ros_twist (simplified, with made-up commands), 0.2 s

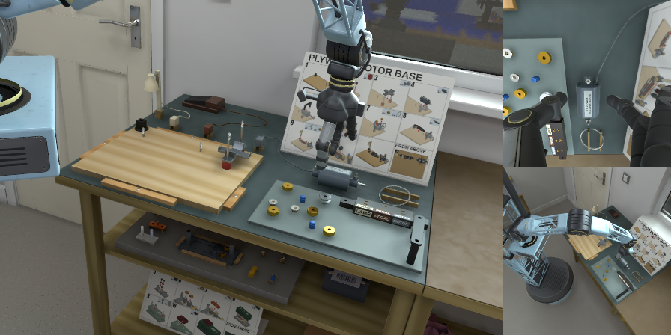R 797 167 81, -1 0 -100, 70 71 -1, 69, tips 0 -48 176, 30 122 160, 0 45 178, -30 124 157. Base. Camera 206 -774 615, 33 81 -48, 94 -33 8

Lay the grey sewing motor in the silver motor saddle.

twist: {linear: {x: 0.040, y: -0.022, z: -0.014}, angular: {x: 0.00, y: -0.04, z: 0.28}}
gripper: {position: 0.070}
thumb: {thumb_x: 0.000, thumb_y: 0.000, thumb_z: 0.000}
index: {index_x: 0.000, index_y: 0.000, index_z: 0.000}
middle: {middle_x: 0.000, middle_y: 0.000, middle_z: 0.000}
ring: {ring_x: 0.000, ring_y: 0.000, ring_z: 0.000}
cmd_vel: {linear: {x: 0.000, y: 0.000}, angular: {z: 0.00}}
